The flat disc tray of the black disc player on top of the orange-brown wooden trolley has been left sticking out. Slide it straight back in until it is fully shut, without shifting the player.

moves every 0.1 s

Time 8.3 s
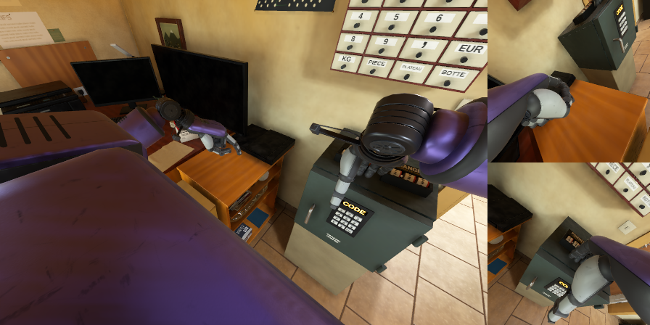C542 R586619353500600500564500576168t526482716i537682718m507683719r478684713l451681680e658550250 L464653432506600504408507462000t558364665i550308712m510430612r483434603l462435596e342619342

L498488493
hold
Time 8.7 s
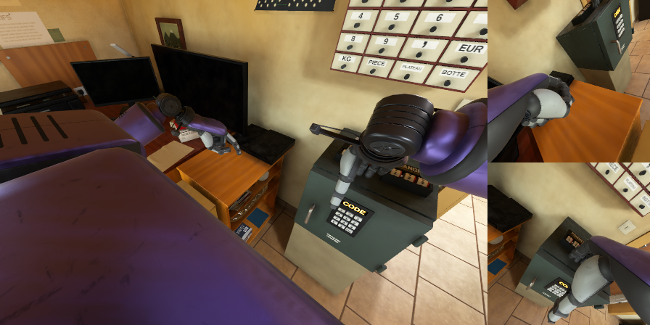C542 R586619353500600500565500576168t526482716i537682718m507683719r478684713l451681680e658550250 L464651431504600501407504463000t557364665i550308712m510430612r483434603l462435596e342617345

hold
hold
L499499498
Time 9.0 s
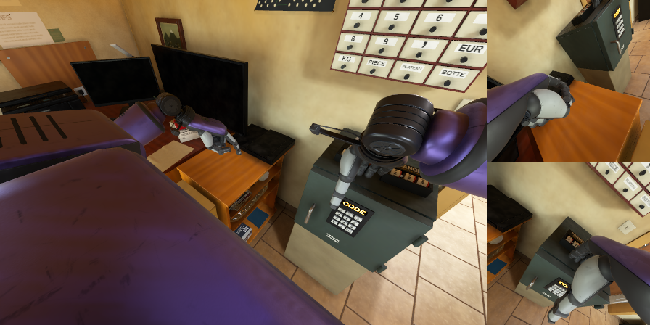C542 R586619353500600500565500576168t526482716i537682718m507683719r478684713l451681680e658550250 L464651431504600501407504463000t557363665i550308712m510430612r483434603l462435596e342616346

L499499498
hold
hold
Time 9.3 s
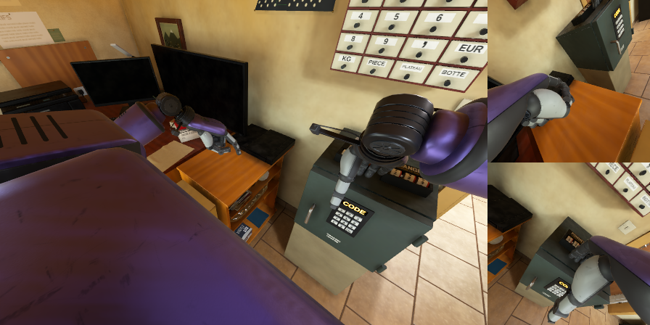C542 R586619353500600500565500576168t526482716i537682718m507683719r478684713l451681680e658550250 L464651431504600501407504463000t557363665i550308712m510430612r483434603l462435596e342617345

L499499498t500503505m500500501
Lt498525526i496503502m500502521r500501504l501501501
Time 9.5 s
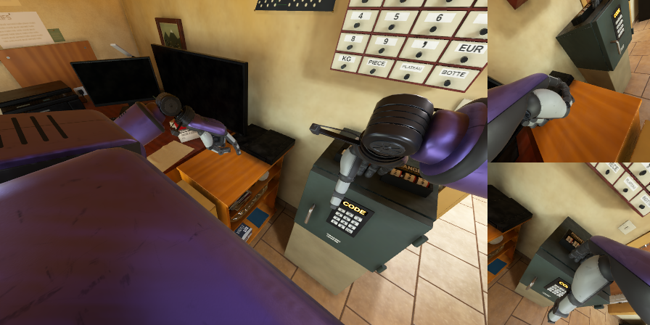C542 R586619353500600500565500576168t526482716i537682718m507683719r478684713l451681680e658550250 L464651431504600501407504463000t558366669i550308712m510430614r483434603l462435596e342617345

Lt489575552i491511506m499482570r499502548l503509520
Lt478618548i489510505m498427597r496456599l499490570
